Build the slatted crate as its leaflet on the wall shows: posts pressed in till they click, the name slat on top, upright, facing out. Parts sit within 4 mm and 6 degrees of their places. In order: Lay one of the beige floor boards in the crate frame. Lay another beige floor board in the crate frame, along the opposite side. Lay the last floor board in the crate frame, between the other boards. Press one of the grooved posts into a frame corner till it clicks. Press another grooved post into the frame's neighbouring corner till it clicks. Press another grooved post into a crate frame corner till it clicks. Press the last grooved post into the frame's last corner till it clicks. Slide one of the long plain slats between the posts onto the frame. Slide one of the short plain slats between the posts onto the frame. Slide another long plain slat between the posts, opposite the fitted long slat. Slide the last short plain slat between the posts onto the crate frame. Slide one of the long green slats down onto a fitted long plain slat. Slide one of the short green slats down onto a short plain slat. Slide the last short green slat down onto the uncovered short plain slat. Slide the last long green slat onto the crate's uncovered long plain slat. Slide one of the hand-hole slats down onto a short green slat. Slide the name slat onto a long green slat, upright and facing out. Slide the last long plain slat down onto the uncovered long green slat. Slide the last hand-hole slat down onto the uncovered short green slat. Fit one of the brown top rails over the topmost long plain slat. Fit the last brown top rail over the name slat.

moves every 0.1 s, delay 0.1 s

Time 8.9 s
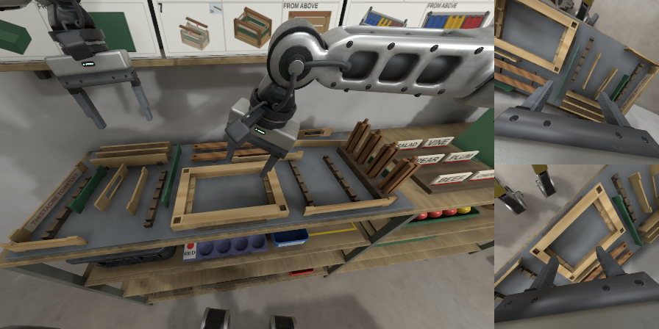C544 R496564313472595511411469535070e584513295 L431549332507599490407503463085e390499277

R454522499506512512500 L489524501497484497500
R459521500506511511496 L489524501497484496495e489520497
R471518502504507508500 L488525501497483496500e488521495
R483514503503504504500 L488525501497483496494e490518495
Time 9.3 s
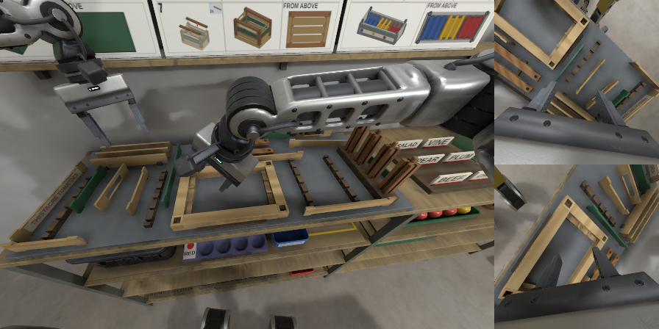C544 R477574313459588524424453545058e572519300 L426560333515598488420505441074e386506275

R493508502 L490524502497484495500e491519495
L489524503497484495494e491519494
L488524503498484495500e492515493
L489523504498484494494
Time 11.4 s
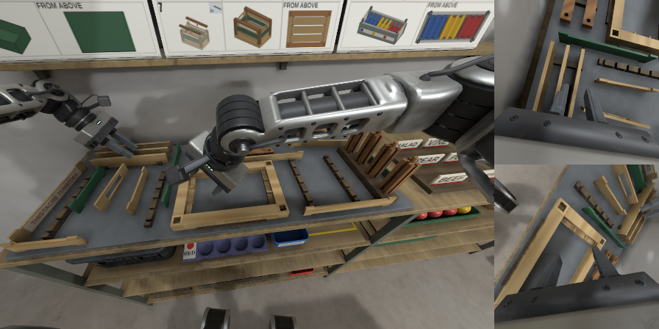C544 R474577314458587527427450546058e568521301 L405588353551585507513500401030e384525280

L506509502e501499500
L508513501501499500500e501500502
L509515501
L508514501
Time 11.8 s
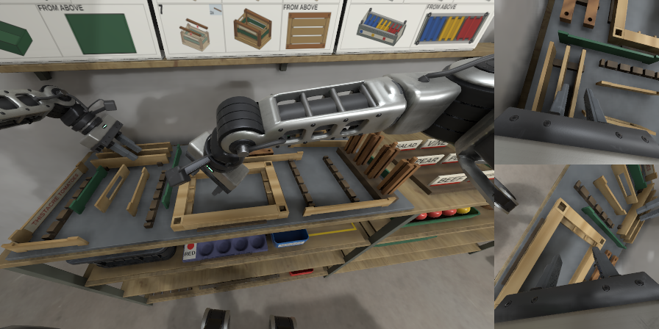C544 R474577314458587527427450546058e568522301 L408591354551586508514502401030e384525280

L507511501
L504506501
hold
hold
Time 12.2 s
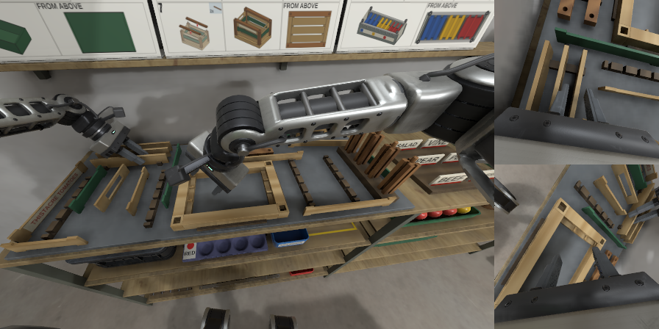C544 R474577314458587527427450546058e568521301 L411596354551586509514502401030e385526281

L499500500500500501470
hold
hold
hold
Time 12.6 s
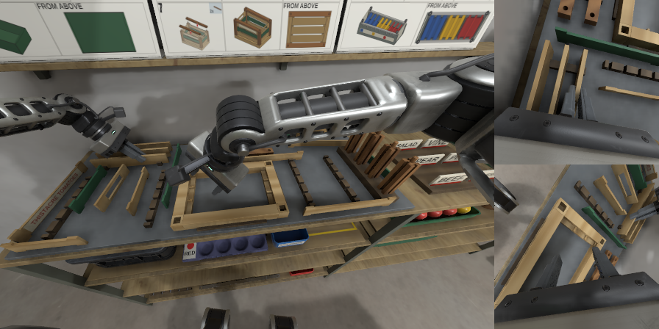C544 R474577314458587527427450546058e568521301 L410596355550586509514502401007e385526281

L500499500
L500492500
L501484499
L504478493499496500500
L508476485498491500500
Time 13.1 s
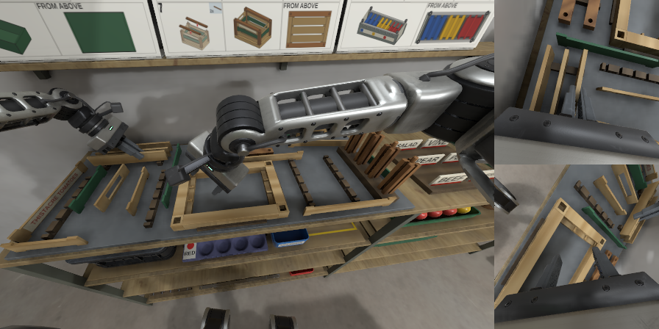C544 R474577314458587527427450546058e568521301 L411591354550586509515502401007e384525280

L515476479496488499500
L524479477493487497500
L531486479490487496500
L534492483488487494500
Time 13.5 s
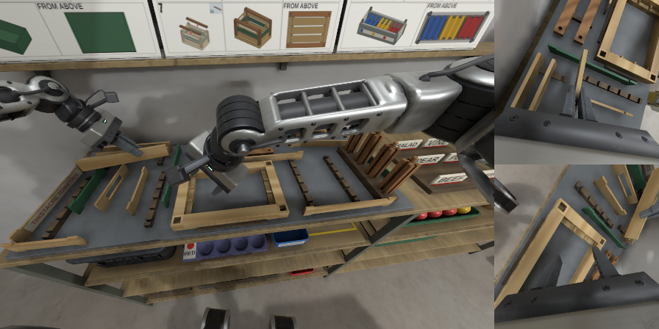C544 R474577314458587527427450546058e568521301 L419581345550586512533494406007e378521270

L536496487487488492500
L538498489487489492500
L538500490487490492500
L537500492487490491500
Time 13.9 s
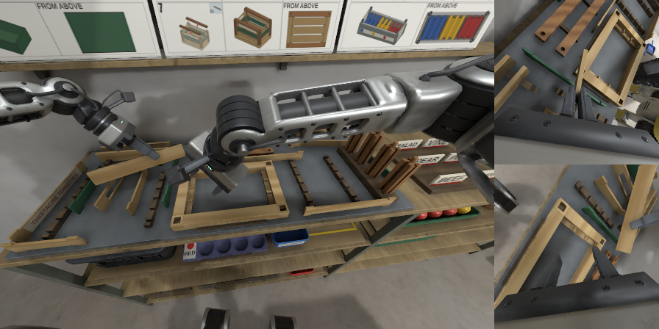C544 R474577314458587527427450546058e568521301 L436580339558582505547472417007e378521270

L537500493487491490500
L538500493488491490500
L538500493488490490500
L537501494488490490500
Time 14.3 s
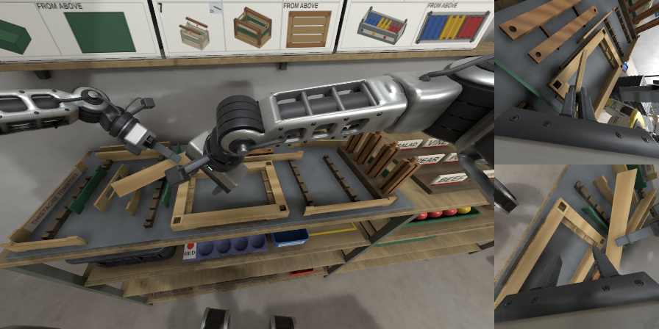C544 R474577314458587527427450546058e568521301 L452580336569572499553449432007e381521275

L536501495488491490500
L535500495488491489500
L534499495489490489500
L532499496489490489500e504506506
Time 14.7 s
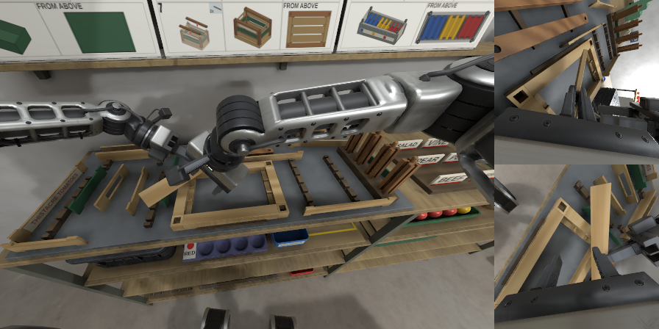C544 R474577314458587527427450546058e568521301 L468580334580560498551430451007e384524280

L528500496490490489500e504506506
L523500497491490489500
L517499498493493491500
L510500499496495495500
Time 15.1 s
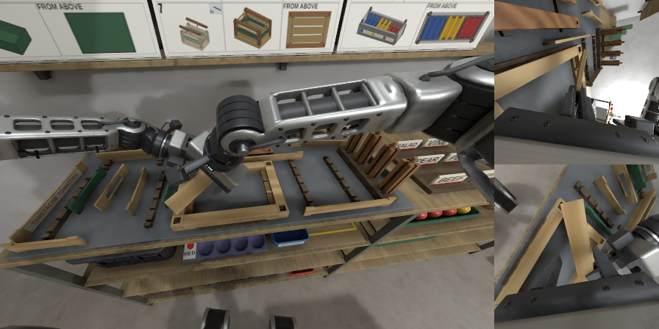C544 R474577314458587527427450546058e568521301 L480580332589546502545416470007e386527282

L505499500
L501499500500499499500
hold
hold
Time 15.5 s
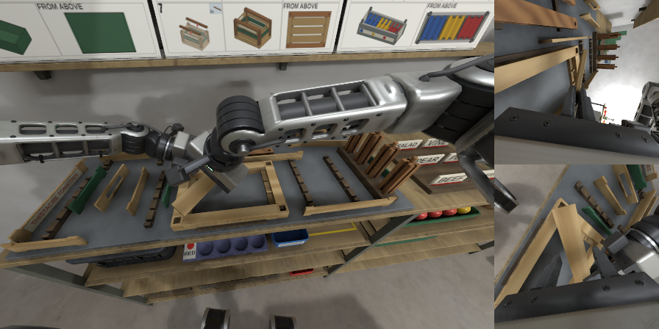C544 R474577314458587527427450546058e568521301 L482580332590543504543414473007e386529283

R499504500500500501500
R498508501500499501500
R497509502
R497507502
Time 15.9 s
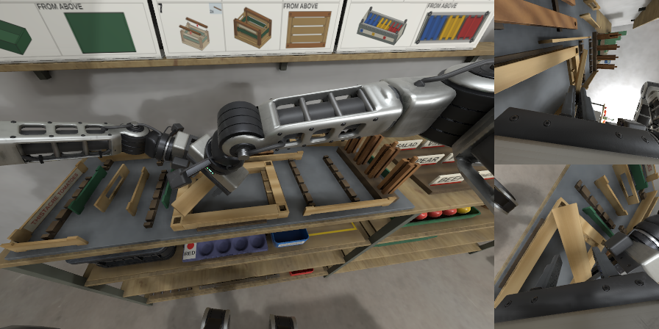C544 R473579314457586526427450546058e568523301 L482580332590543504543414473007e386529283

R498504501
hold
hold
R500500500501500500460
R500500500501500500460
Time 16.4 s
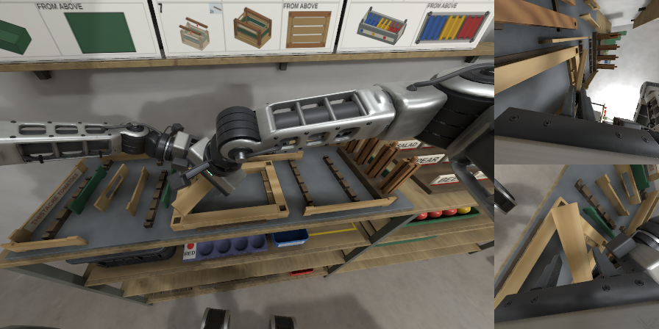C544 R472581314457586526427450545058e567524301 L482580332590543504543414473007e386529283

R500500500500500500460
R500500500500500500490
R500500500500500500490
R500500500500500500490
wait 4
L500500500500500500519
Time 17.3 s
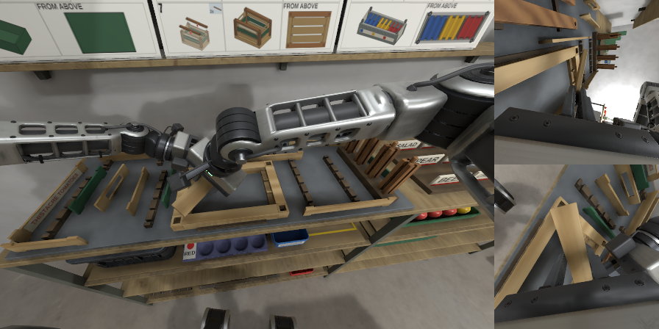C544 R472581314457586527427449545039e567524301 L482580332590543504543414473007e386529283

hold
hold
hold
L496498500
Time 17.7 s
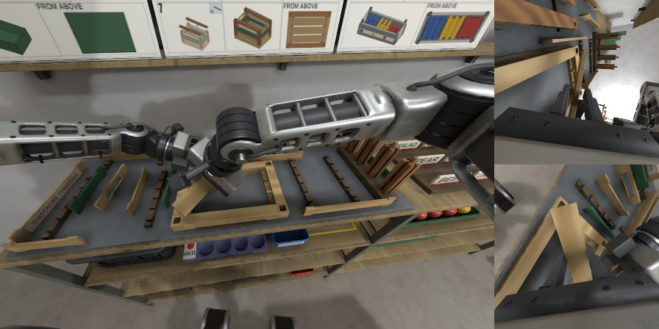C544 R472581314457586527427449545039e567524301 L482580332590543504543414473026e386529283

L489495500
L482492499500501500500
L475489499
R500501500499501500500 L472490502502502502500
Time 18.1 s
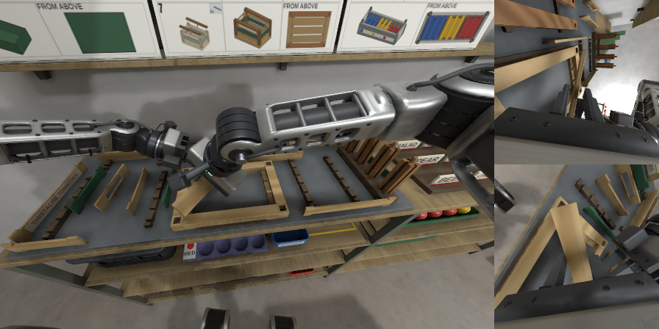C544 R472581314457586527427449545039e567524301 L476577332590543504542414473026e383528280

R501501500498503498500 L471495505506506506500
R502502500497506496500 L471501508509509508500
R503503500496510494500 L471504512510510509500
R504504499495512492500 L471505513511511509500
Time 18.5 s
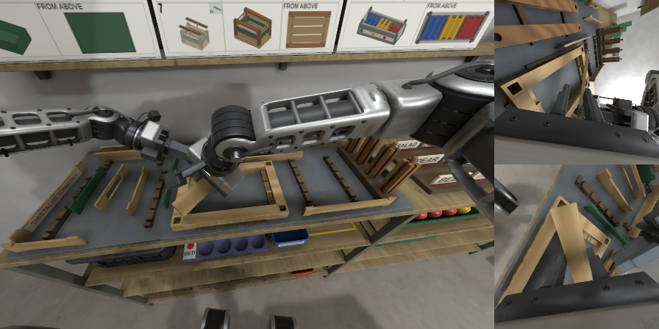C544 R473581314462589527428454552039e566523301 L463576335586551500547421460026e381527275

R505504499494513492500 L470505514512511509500e504493505
R505505499493513493500 L468505515513511509497
R504505499492513493500 L467505516513511508497
R504505499492514493500 L467506516513511508500
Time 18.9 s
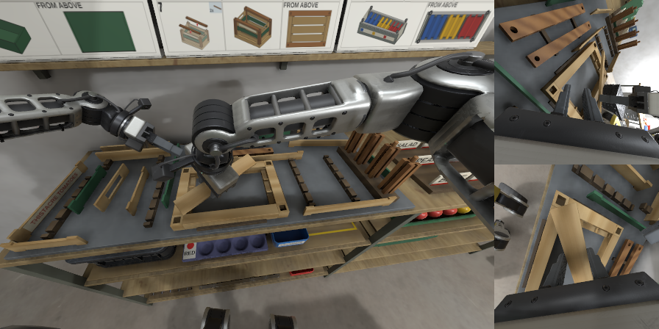C544 R475583314478595523436468570039e559522302 L449578341578563497548437438023e382524277

R504505498492514493500 L467507517513511507500
R505505498491513494500 L467506517513511506500
R504505498491513494500 L467506517514510506500
R503505498491513495500 L467506517514510505500
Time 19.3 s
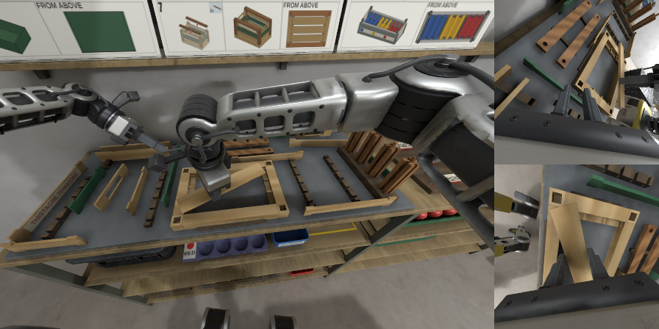C544 R477585313492599513450485585039e553522302 L434580349571571498541456420023e384525280

R503505497491513495500 L468505517514511504500
R503505497490513496500 L470505517515511504500
R503506497490513497500 L471505517515511504500
R503506498491513497500 L473505516514511503500
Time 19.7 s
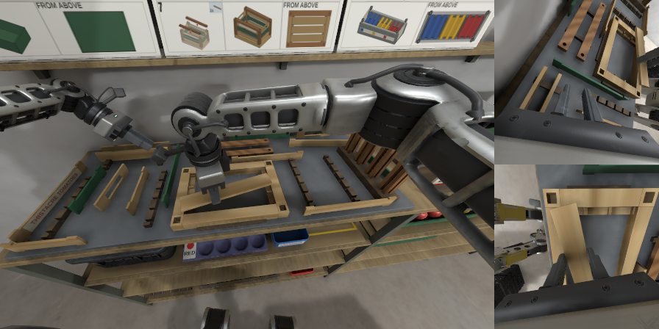C544 R478588312500600499468501595039e549524302 L420583356566575503529478407023e386527283

R502507498491513497500 L477506515514510502500
R501509498492510498500 L484508513512509501497
R501511498495507499500 L492509509508506501497
R501509499 L498507505505503501497
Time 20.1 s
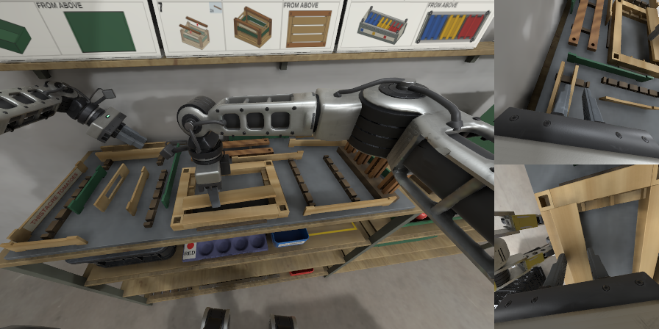C544 R479591311503599486485514598039e547528302 L411586362565576508515497401020e391531288

R500504500499501500500
hold
L500500500
hold
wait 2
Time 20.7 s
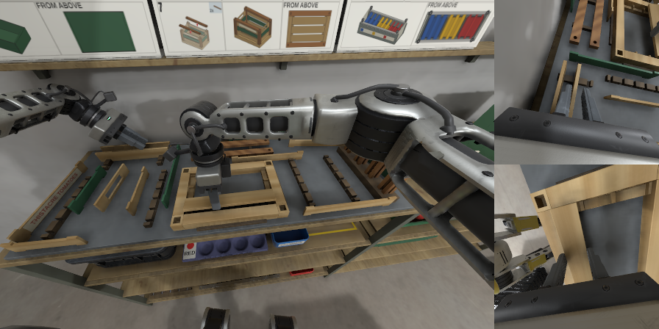C544 R479593311502599484487516598039e547530302 L411587363565576509513500401020e391532289

R500503500 L504505501500500499500
R500505500500501500500 L508510502
R500507501 L511513503
R500506501 L512514502e504502504
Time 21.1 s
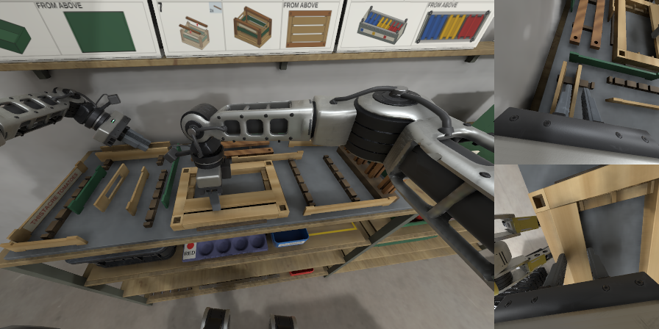C544 R479595311502599484488516598039e547531302 L413590363565575509513500401020e392533289

R500504501 L512513501
R500501502 L510511501
L505507501
hold
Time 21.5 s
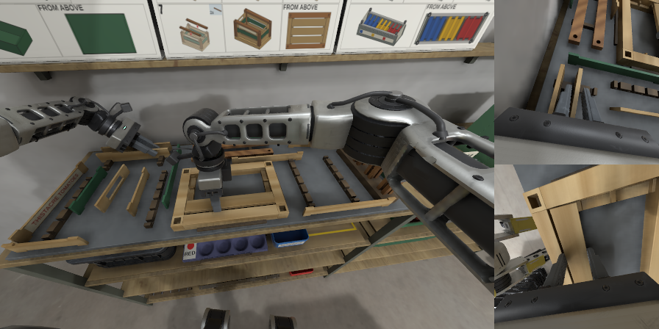C544 R479597312502599484488516598039e547532302 L418596364565575509513500401020e393535290

hold
L500500500500500500480
hold
hold
hold
